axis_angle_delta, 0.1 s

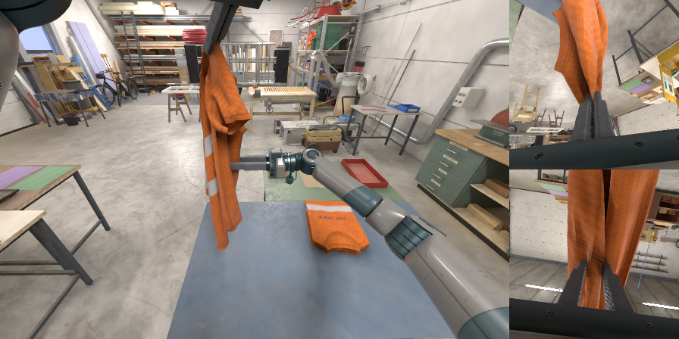R 724 67 1348, 3 100 -3, -100 3 0, 29. L 704 107 1685, 49 50 -71, -71 70 0, 3. Base. Head 0 31. Camera 148 -1 1678, 85 0 -53, 0 -100 0

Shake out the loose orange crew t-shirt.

right position: 0.0 0.0 0.0
left position: 0.0 0.0 0.0; rotation: 0.54 -0.54 0.64 0.1; gripper: 0.0
base: 0.0 0.0 0.0
head: 0.0 0.1
